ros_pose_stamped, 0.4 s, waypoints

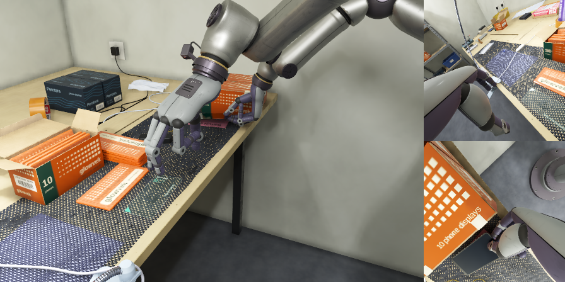R 736 -125 29, 84 28 -46, -43 -15 -89, 0, tips 17 44 136, 23 58 137, 6 55 138, -11 28 71. L 593 366 158, 7 -1 -100, -17 -99 0, 88, tips 16 1 137, 27 -104 138, 6 -104 138, -11 -30 88. Camera 255 823 469, 45 -77 -45, -87 -50 0
right_pose: {position: {x: 0.7360, y: -0.1246, z: 0.0287}, orientation: {x: -0.694, y: 0.496, z: -0.305, w: 0.424}}
right_gripper: {position: 0.0000}
right_thumb: {thumb_x: 0.0167, thumb_y: 0.0439, thumb_z: 0.1357}
right_index: {index_x: 0.0230, index_y: 0.0577, index_z: 0.1371}
right_middle: {middle_x: 0.0055, middle_y: 0.0548, middle_z: 0.1382}
right_ring: {ring_x: -0.0110, ring_y: 0.0281, ring_z: 0.0707}
left_pose: {position: {x: 0.5934, y: 0.3659, z: 0.1575}, orientation: {x: 0.996, y: -0.086, z: 0.034, w: 0.003}}
left_gripper: {position: 0.0882}
left_thumb: {thumb_x: 0.0165, thumb_y: 0.0009, thumb_z: 0.1368}
left_index: {index_x: 0.0273, index_y: -0.1040, index_z: 0.1381}
left_middle: {middle_x: 0.0055, middle_y: -0.1037, middle_z: 0.1378}
left_ring: {ring_x: -0.0109, ring_y: -0.0304, ring_z: 0.0881}

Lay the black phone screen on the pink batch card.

right_pose: {position: {x: 0.7375, y: -0.1243, z: 0.0333}, orientation: {x: -0.698, y: 0.517, z: -0.295, w: 0.398}}
right_thumb: {thumb_x: 0.0167, thumb_y: 0.0429, thumb_z: 0.1358}
right_index: {index_x: 0.0230, index_y: 0.0588, index_z: 0.1371}
right_middle: {middle_x: 0.0055, middle_y: 0.0561, middle_z: 0.1382}
right_ring: {ring_x: -0.0109, ring_y: 0.0282, ring_z: 0.0704}
left_pose: {position: {x: 0.5935, y: 0.3659, z: 0.1574}, orientation: {x: 0.996, y: -0.086, z: 0.033, w: 0.003}}
left_gripper: {position: 0.0881}
left_thumb: {thumb_x: 0.0166, thumb_y: 0.0008, thumb_z: 0.1370}
left_index: {index_x: 0.0272, index_y: -0.1037, index_z: 0.1376}
left_middle: {middle_x: 0.0055, middle_y: -0.1041, middle_z: 0.1378}
left_ring: {ring_x: -0.0109, ring_y: -0.0305, ring_z: 0.0886}
